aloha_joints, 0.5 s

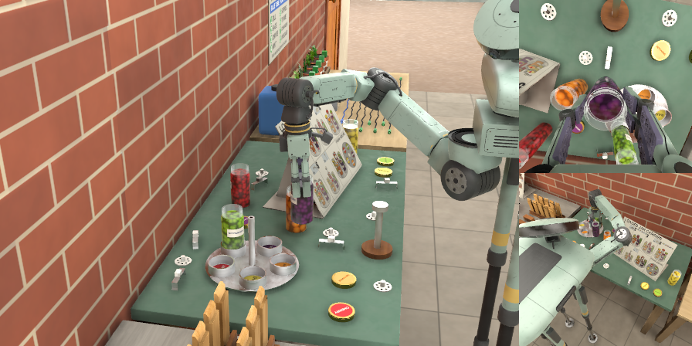R joints 43 115 -75 103 -59 101 -124, 645 106 177, -8 -2 -100, -16 99 0, 56. Torso joints 617. Base. Camera 416 1539 848, 21 -89 -40, -97 -23 -1
[0.756, 2.001, -1.302, 1.790, -1.022, 1.764, -2.165, 0.47, 0.617, 0.000, 0.000, 0.000]

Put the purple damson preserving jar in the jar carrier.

[0.510, 1.967, -1.427, 1.510, -1.119, 1.772, -2.276, 0.39, 0.617, 0.000, 0.000, 0.000]
